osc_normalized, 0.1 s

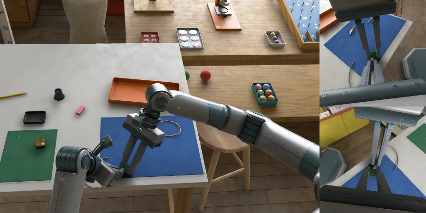R 637 40 18, -8 51 -85, 99 16 0, 24. L 639 78 20, 9 -57 -82, -99 -15 0, 10. Camera 79 441 1015, 51 -47 -72, -64 -77 6

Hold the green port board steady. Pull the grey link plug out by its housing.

[0.000, 0.000, 0.000, 0.000, 0.000, 0.000, 1.00, 0.014, 0.026, 0.000, 0.000, 0.000, 0.000, 1.00]
